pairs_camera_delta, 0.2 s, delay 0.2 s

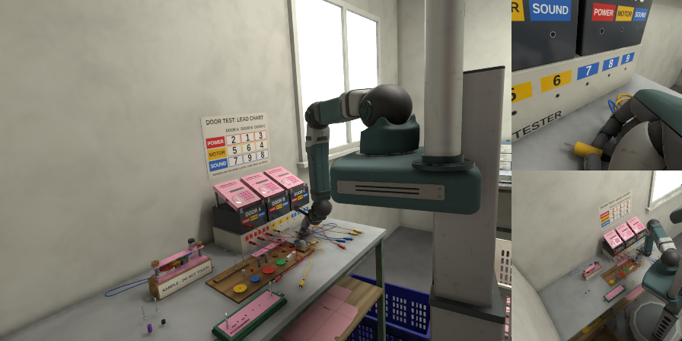R 202 288 1256, -41 84 35, 36 -21 91, 0, tips 18 34 106, 19 55 108, 6 44 66. Camera 527, -10 -98 -18

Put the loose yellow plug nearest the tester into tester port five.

position x=-13 y=-26 z=-20 rotation rx=-8.6 ry=+8.2 rz=+9.0 thumb thumb_x=+1 thumb_y=+9 thumb_z=-5 index index_x=+3 index_y=-12 index_z=-6 middle middle_x=+0 middle_y=+1 middle_z=-3
